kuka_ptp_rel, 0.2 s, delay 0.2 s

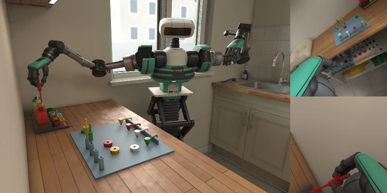R joints 133 113 -93 79 61 -76 2, 264 -791 247, 4 -10 -99, 72 -69 10, 9, tips 14 34 123, 24 58 125, 6 57 124, -10 42 56, -22 42 51. L joints 115 91 -72 129 127 -84 -15, 298 236 337, 0 0 -100, -46 89 0, 96, tips 15 12 123, 21 -106 124, 4 -106 125, -13 -107 122, -28 -104 102. Torso joints 300. Base. Camera 1295 -510 438, -94 23 -26, 23 97 0

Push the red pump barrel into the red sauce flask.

R: PTP_REL {A1 -0.03, A2 0.09, A3 0.09, A4 -0.10, A5 0.05, A6 0.06, A7 -0.20}
R: GRIP(0.0)
L: PTP_REL {A1 0.03, A2 0.08, A3 0.03, A4 0.06, A5 0.04, A6 -0.02, A7 0.00}
